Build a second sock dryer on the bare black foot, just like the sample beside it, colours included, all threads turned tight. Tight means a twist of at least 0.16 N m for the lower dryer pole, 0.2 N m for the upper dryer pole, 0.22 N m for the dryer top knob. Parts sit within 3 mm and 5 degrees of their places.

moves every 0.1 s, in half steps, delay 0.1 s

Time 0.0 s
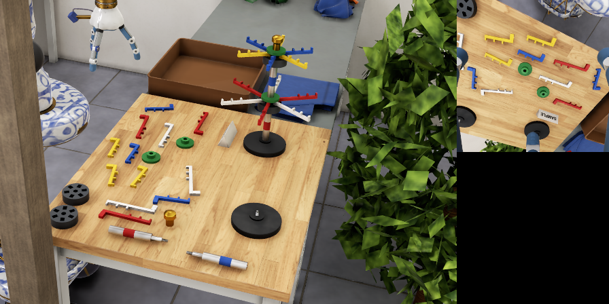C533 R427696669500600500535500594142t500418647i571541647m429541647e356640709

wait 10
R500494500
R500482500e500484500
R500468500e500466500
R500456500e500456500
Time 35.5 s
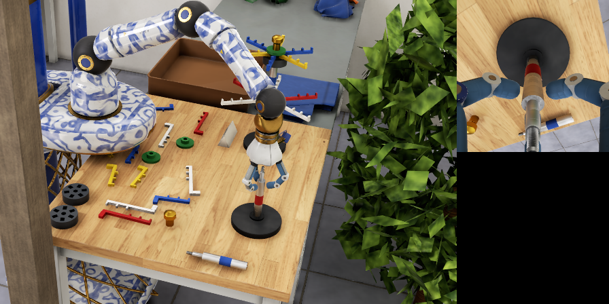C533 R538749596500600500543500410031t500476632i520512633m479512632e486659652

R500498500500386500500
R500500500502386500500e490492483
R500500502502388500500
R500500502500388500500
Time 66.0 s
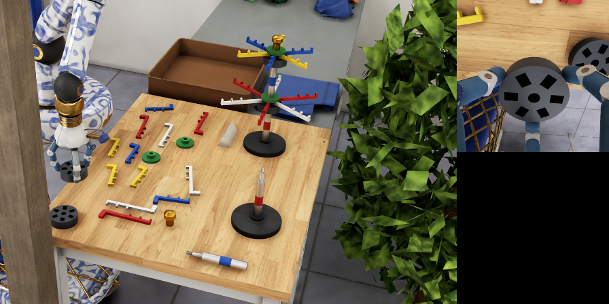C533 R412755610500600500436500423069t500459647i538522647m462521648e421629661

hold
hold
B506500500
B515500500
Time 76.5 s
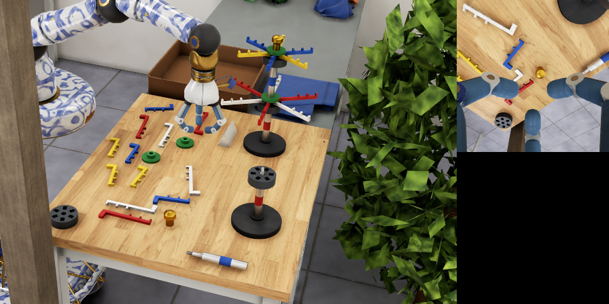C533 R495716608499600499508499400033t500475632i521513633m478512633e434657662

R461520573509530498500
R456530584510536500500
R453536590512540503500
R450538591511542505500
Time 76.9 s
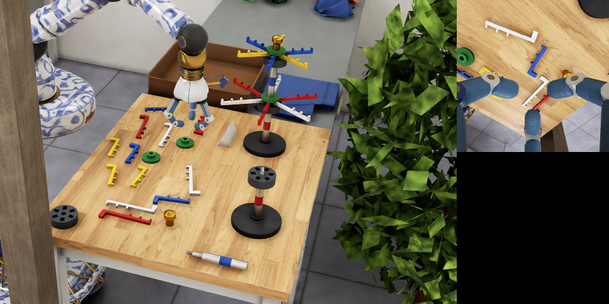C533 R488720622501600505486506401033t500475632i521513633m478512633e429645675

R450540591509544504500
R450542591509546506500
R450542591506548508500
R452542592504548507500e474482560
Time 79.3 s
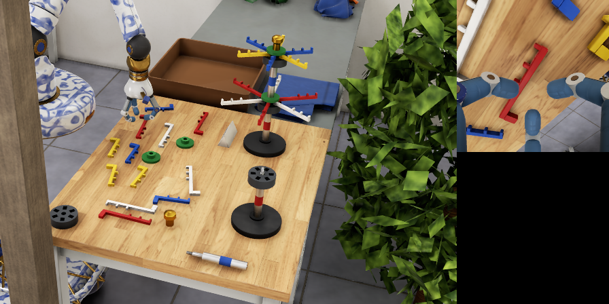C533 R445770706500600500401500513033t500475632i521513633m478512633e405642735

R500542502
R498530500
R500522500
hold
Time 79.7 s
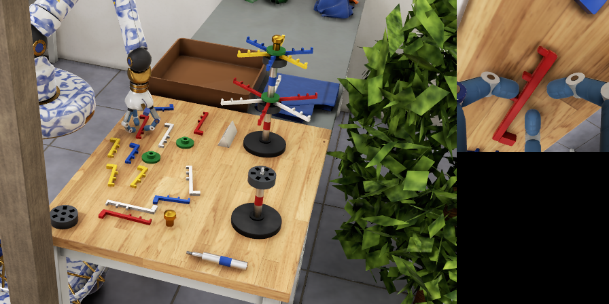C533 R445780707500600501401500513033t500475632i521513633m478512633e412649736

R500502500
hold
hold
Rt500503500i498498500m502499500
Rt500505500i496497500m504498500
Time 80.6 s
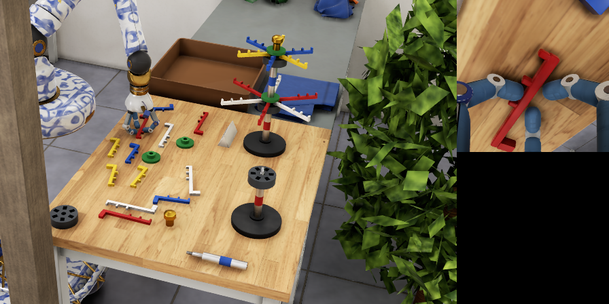C533 R445782707500600501401500513023t500481632i517510633m483510632e413650735

Rt500503500i496498500m504498500
Rt500504500i496498500m504498500
Rt500504500i496497500m504498500
Rt500499500i496497500m504497500
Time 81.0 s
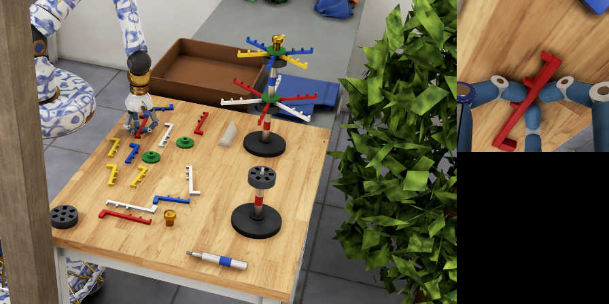C533 R445782707500600501401500513015t500484633i513508633m487508633e413650735

Ri495497500m499500500
Rt500503498i497498497m503497497
Rt500509495i493495493m508495493
Rt500514492i489492489m514492489
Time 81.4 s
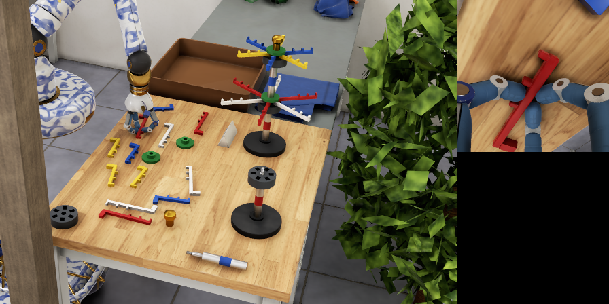C533 R445782707500600501401500513011t500484633i509506632m489507632e413650735

Rt500513492i488491489m513491489
Rt500513492i491490492m509491493
Rm507490493
hold
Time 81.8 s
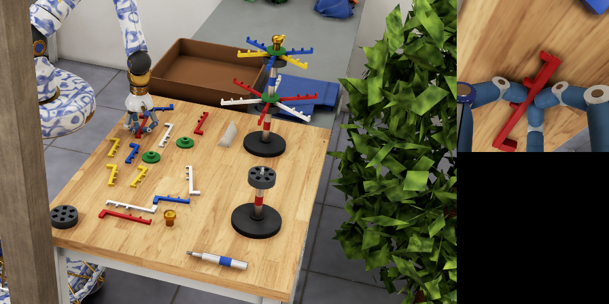C533 R445782707500600501401500513006t500485632i506507630m494507630e413650735

Rt500513491
R500498500
R500492500i493489492m506489493
R500482500t500513492i490491490m510491491
R500466500
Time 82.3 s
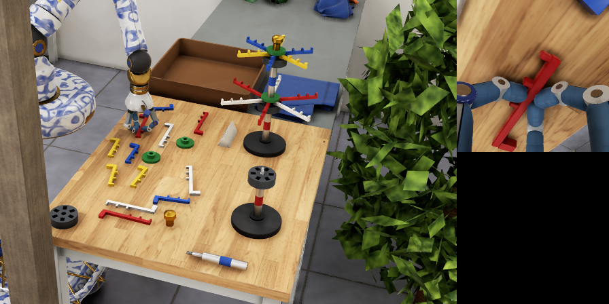C533 R445780707500600501401500514006t500485633i506507631m494507630e413649735

R501452496
R514444476494498490500
R527442453484496480500
R538444433478496472500
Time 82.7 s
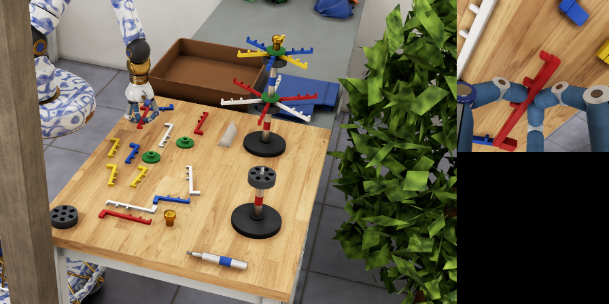C533 R448770703505600498401506512006t500485633i506507630m494507630e406642733

R543450420477498468500
R543456420477498468500
R541464427478500470500e502460429
R527476447484502480500e508468430
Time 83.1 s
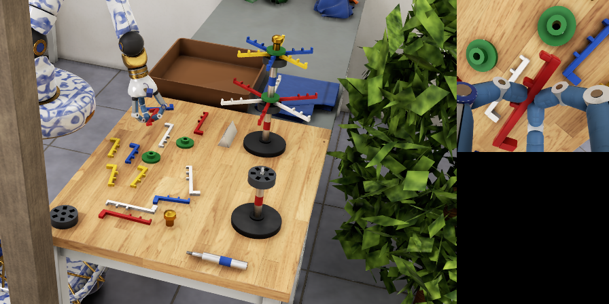C533 R458759687528594482405530508006t500485633i506507630m494507630e401634726

R514484458489504487500e500506510
R518484459489504485500e494546589
R531476454487504476500e497568610
R542468436484506470500e510590607
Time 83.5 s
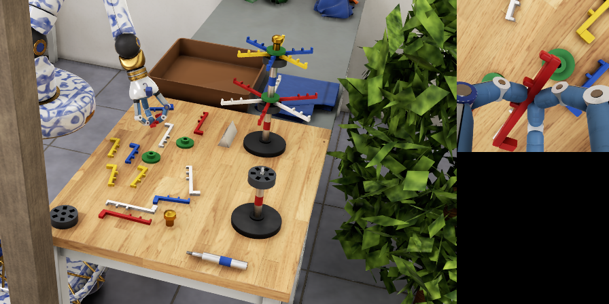C533 R463755676539588473410542507006t500485633i506507630m494507630e402634726

R548462419479510464500e525614604
R553460414478514460500e539634589
R553462412479518458500
R554464408479524458500
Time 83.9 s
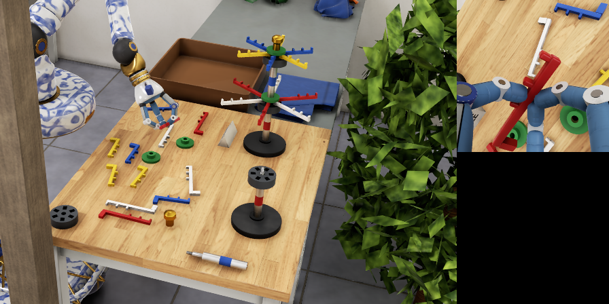C533 R474746659557571458424565507006t500485633i506507630m494507630e407656746

R552466407479528458500e550640524
R552468409478532460500e543656516
R554470410478536460500e539658501
R553472412480540463500
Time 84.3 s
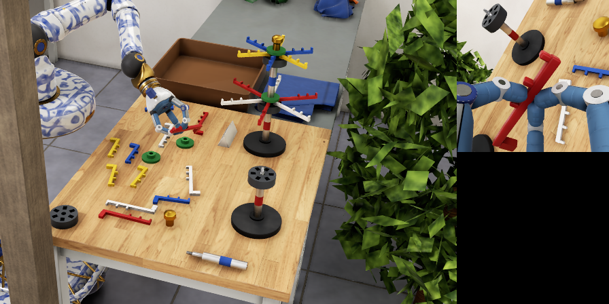C533 R486738638563545437448585509006t500485633i506507630m494507630e417684751

R553476414481542465500e539610466
R552480416481546467500e546582451
R552482418481550469500e561522432
R550486419484552472500e571468414
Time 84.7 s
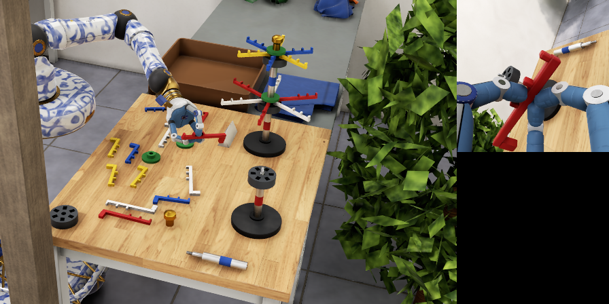C533 R497732619546521414474596510006t500485633i506507630m494507630e427705745

R549490423485550476500
R547494431486548480500e571456371
R541498440488544483500e562464358
R531502454491534488500e541490378
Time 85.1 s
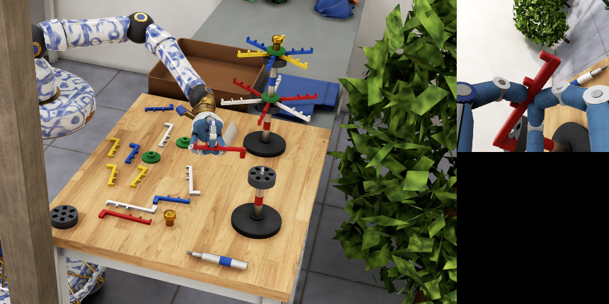C533 R507730603513506401494600506006t500485633i506507630m494507630e443697721

R522508468494522492500e523512411
R509506486497510495500
R503502497
hold
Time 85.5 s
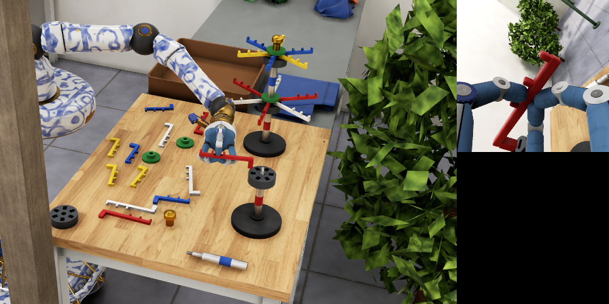C533 R510731597498502400500600502006t500485633i506507630m494507630e449697701

hold
R514472485495494513500
R528444469489486528500
R538428460485482540500
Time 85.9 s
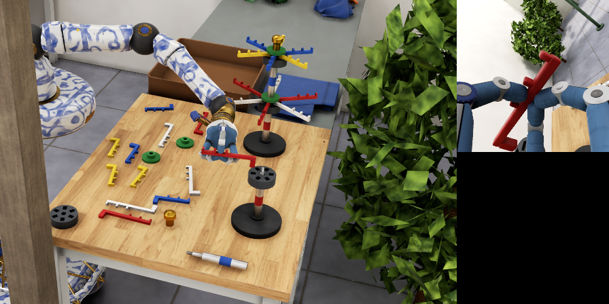C533 R512727595502500400493600499006t500485633i506507630m494507630e449697701

R543420457479480546500
R545416455477480554500
R543418457477482556500e501488478
R540422460474482560500e503494480
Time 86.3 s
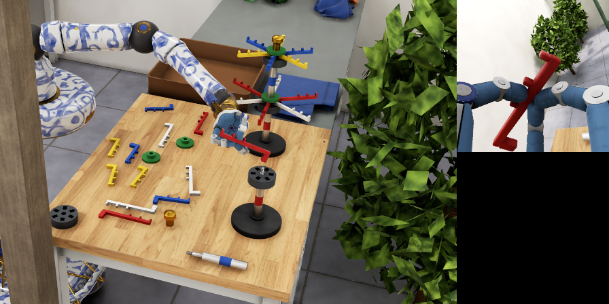C533 R522709585517488402459589482006t500485633i506507630m494507630e449693695

R540428462471484563500e501496478
R537434463471486565500
R535442465470488567500
R532452468470488569500
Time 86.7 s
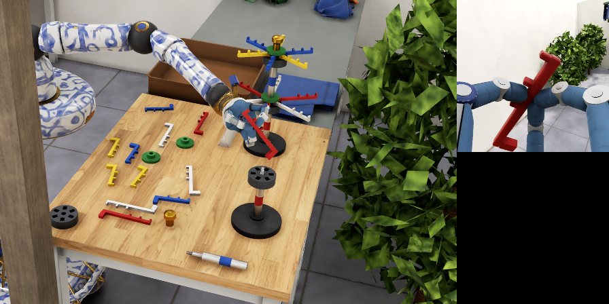C533 R531694577535480409427555460006t500485633i506507630m494507630e450691690

R528460469470490569500
R523470472470492569500
R520478474470494569500e501514480
R517486479473494565500e502522484
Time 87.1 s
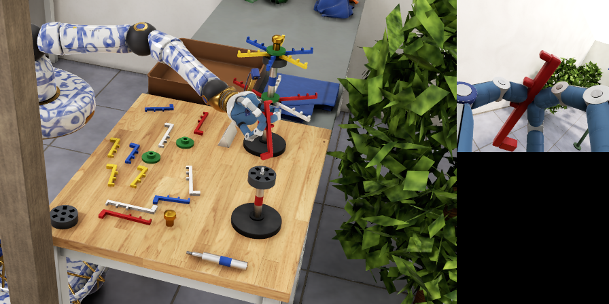C533 R537686571551482416415502448006t500485633i506507630m494507630e450690684

R513496480476494560500
R508504481477496554500
R508506485480496551500
R505514487479496555500
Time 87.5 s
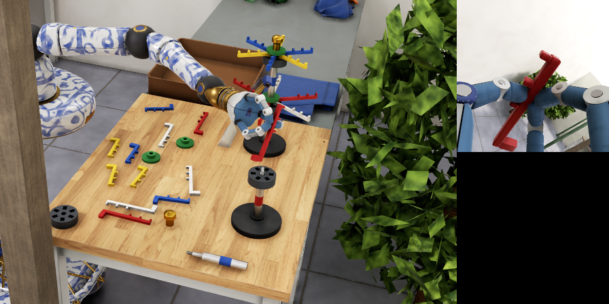C533 R539686567559491420426456450006t500485633i506507630m494507630e449690680

R501520486477496562500
R497526487476494566500
R493532488476494568500
R488536489476494570500
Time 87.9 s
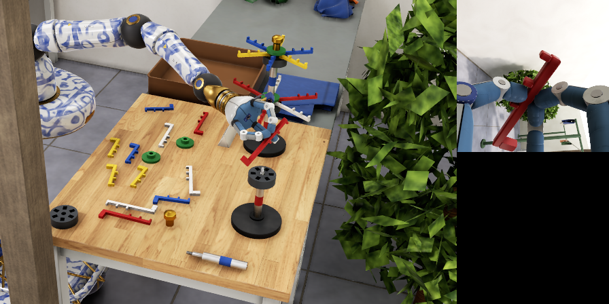C533 R539691564563505422456420460006t500485633i506507630m494507630e447680675

R486540491477494571500
R481542492477494571500
R479546495477492571500
R474548496479492571500
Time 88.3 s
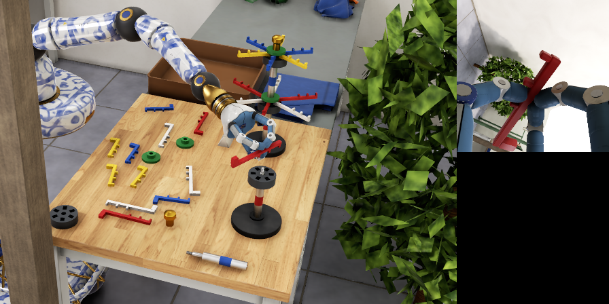C533 R535700562559523422506403477006t500485633i506507630m494507630e445673671

R471548500481492572500
R469548503481490572500
R468550505481490572500
R465546508481490572500
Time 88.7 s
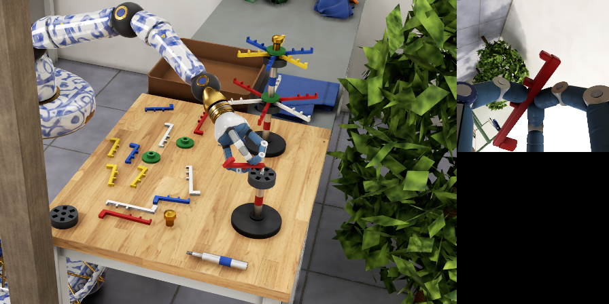C533 R528711562547539421557418494006t500485633i506507630m494507630e442669668

R465544510481490572500
R464542514481488572500
R463542516483488572500
R464538521483488572500
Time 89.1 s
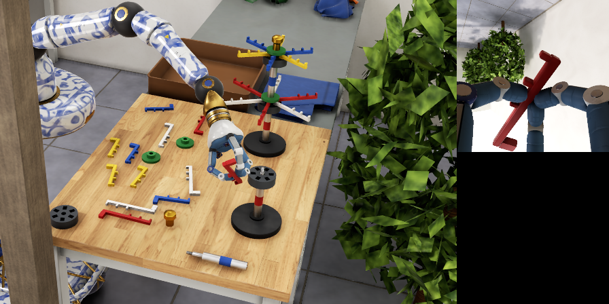C533 R520721564530548418591460510006t500485633i506507630m494507630e442669668

R466532525481488572500
R469528528481486574500
R470524530481486574500m509490490
R474520533481486572500
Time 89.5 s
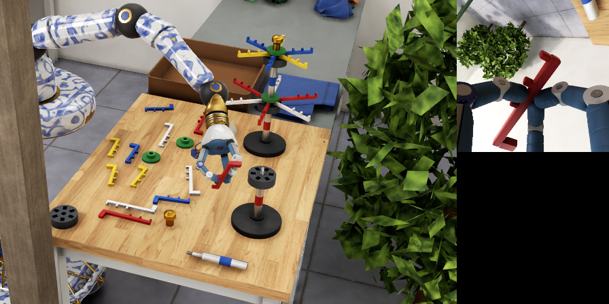C533 R512728569512547413596515522006t500485633i506507630m494507630e444671672

R479514536481486572500
R485510540479486573500
R488506542477486573500
R495502548476486570500
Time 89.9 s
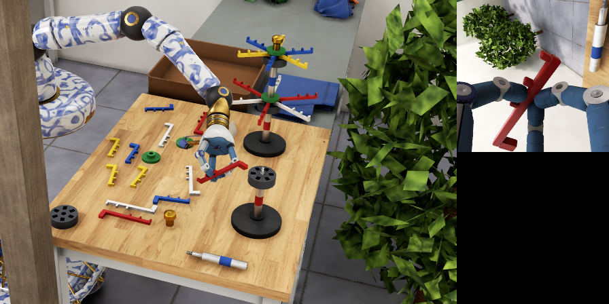C533 R507731577499536407570567525006t500485633i506507630m494507630e446676678

R500500553474486570500
R507496559472486569500
R511496560471488565500
R513504552474490551500
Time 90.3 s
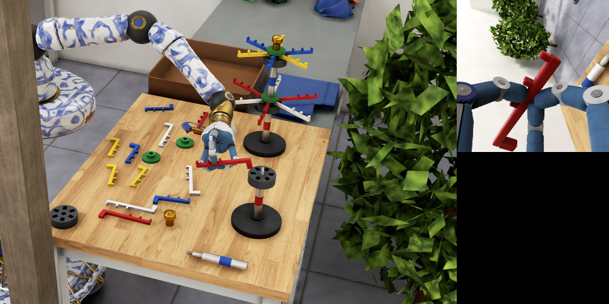C533 R508730589496515401524596514006t500485633i506507630m494507630e448682688

R513510540481492537500
R507506522489496520500
hold
hold
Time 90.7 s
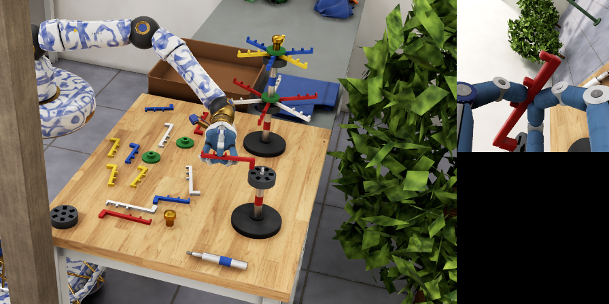C533 R510731597498502400500600502006t500485633i506507630m494507630e449689695

hold
R505508497505498497500
R508514494509496496500
R505512495507496497500t500513491i491490491
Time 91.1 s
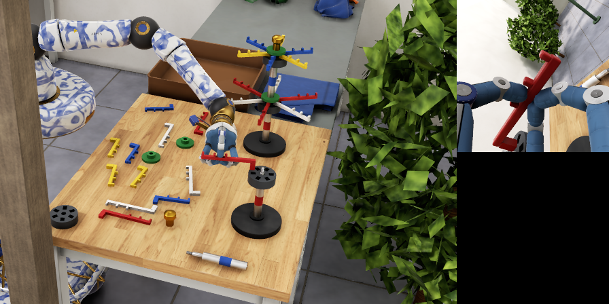C533 R511732596500504400501600504006t500485633i506507630m494507630e449689694

R500508498
R500506500
R500506498
R500508498
